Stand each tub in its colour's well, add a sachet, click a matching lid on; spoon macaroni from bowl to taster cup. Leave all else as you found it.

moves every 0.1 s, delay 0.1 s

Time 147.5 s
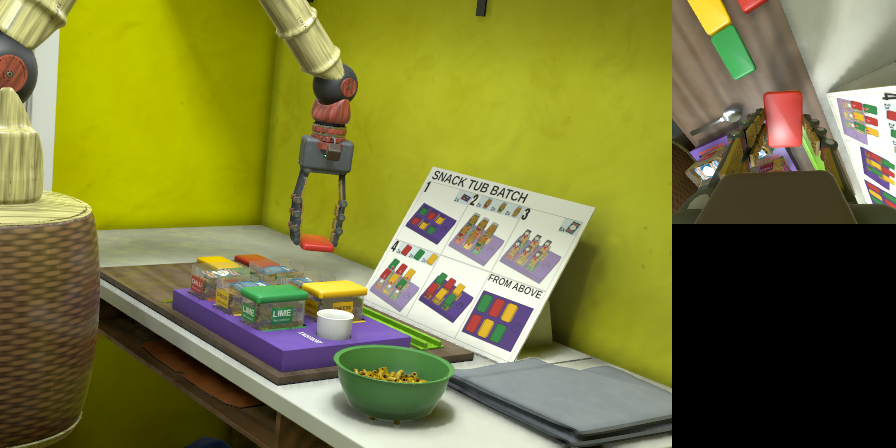C511 R501602756495600500598505517059e441465705

R500496473499519502500
R500497473498519502500
R500498473499519502500
R499498473499519502500
R499498472499519502500
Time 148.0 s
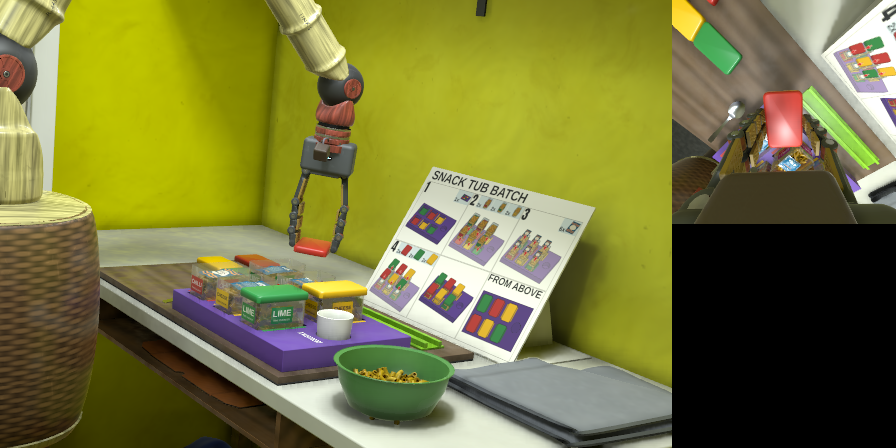C511 R501601743492600501598508483059e442461698

R499498472499518502500
R500497473499518502500
R500498473499519503500
R501497473499519502500
R500498472499519502500
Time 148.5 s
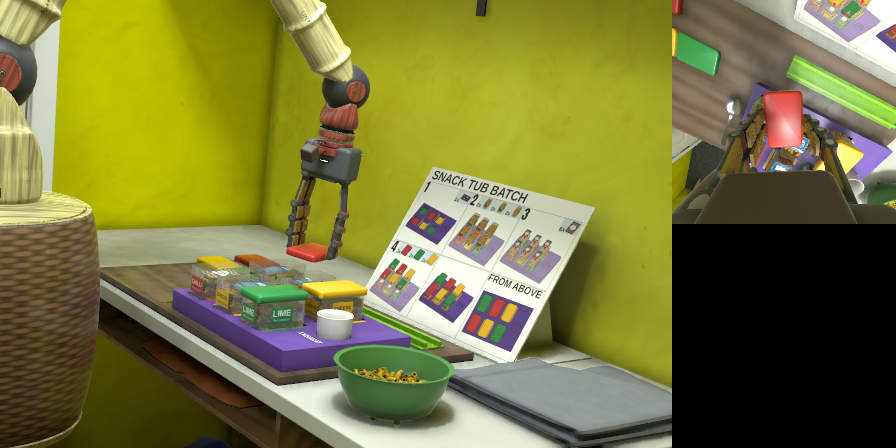C511 R501601730489599503587511451059e443458691

R499498473499519502500
R499497473499519502500
R500497474498518502500
R500498475499517502500
R500498478499515502500
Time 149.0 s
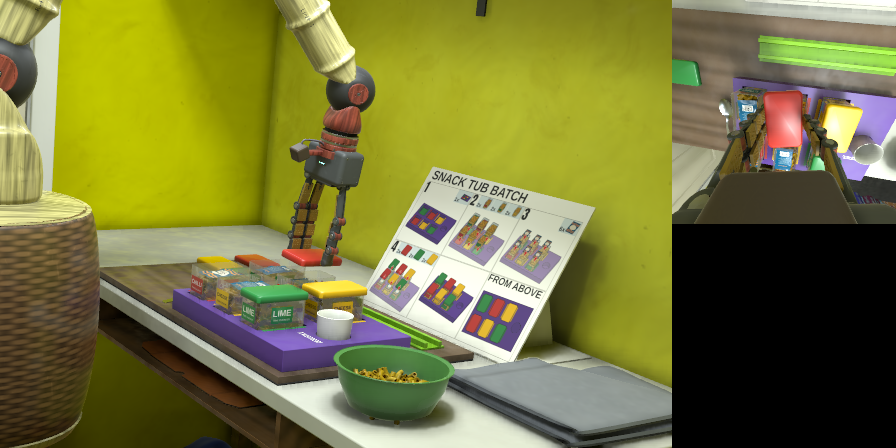C511 R501600716487599505566512426059e443456683

R499498486499510501500
hold
hold
hold
hold
